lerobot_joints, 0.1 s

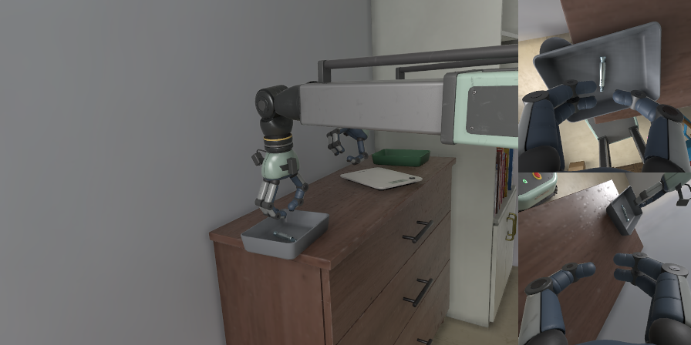R joints 38 90 260 47 -111 -78, 620 -405 126, 14 76 -64, 60 45 66, 23, tips 0 -21 129, 12 19 130, -12 19 130. L joints -22 92 232 5 -89 89, 663 -96 65, 3 -10 -99, -39 -92 8, 20, tips 0 20 129, 12 -18 131, -12 -18 131. Torso joints 495. Camera 313 636 348, 47 -85 -22, -88 -46 -9
{"right_j1.pos": 38.0, "right_j2.pos": 89.9, "right_j3.pos": 259.7, "right_j4.pos": 46.7, "right_j5.pos": -110.7, "right_j6.pos": -78.0, "right_grip.pos": 18, "right_thumb_x.pos": 0.0, "right_thumb_y.pos": -20.5, "right_thumb_z.pos": 128.9, "right_index_x.pos": 11.5, "right_index_y.pos": 19.2, "right_index_z.pos": 130.4, "right_middle_x.pos": -11.5, "right_middle_y.pos": 19.5, "right_middle_z.pos": 130.4, "left_j1.pos": -21.7, "left_j2.pos": 92.2, "left_j3.pos": 232.1, "left_j4.pos": 4.9, "left_j5.pos": -88.5, "left_j6.pos": 88.6, "left_grip.pos": 16, "left_thumb_x.pos": 0.0, "left_thumb_y.pos": 19.5, "left_thumb_z.pos": 129.2, "left_index_x.pos": 11.5, "left_index_y.pos": -18.1, "left_index_z.pos": 130.8, "left_middle_x.pos": -11.5, "left_middle_y.pos": -17.9, "left_middle_z.pos": 130.6, "t1.pos": 494.6}

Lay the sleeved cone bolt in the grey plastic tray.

{"right_j1.pos": 38.0, "right_j2.pos": 89.9, "right_j3.pos": 259.7, "right_j4.pos": 46.7, "right_j5.pos": -110.7, "right_j6.pos": -78.0, "right_grip.pos": 18, "right_thumb_x.pos": 0.0, "right_thumb_y.pos": -20.9, "right_thumb_z.pos": 129.7, "right_index_x.pos": 11.5, "right_index_y.pos": 19.0, "right_index_z.pos": 130.4, "right_middle_x.pos": -11.5, "right_middle_y.pos": 19.7, "right_middle_z.pos": 130.6, "left_j1.pos": -17.0, "left_j2.pos": 95.0, "left_j3.pos": 208.6, "left_j4.pos": 14.7, "left_j5.pos": -87.4, "left_j6.pos": 84.3, "left_grip.pos": 16, "left_thumb_x.pos": 0.0, "left_thumb_y.pos": 19.4, "left_thumb_z.pos": 129.3, "left_index_x.pos": 11.5, "left_index_y.pos": -19.1, "left_index_z.pos": 130.7, "left_middle_x.pos": -11.5, "left_middle_y.pos": -17.9, "left_middle_z.pos": 130.8, "t1.pos": 494.6}
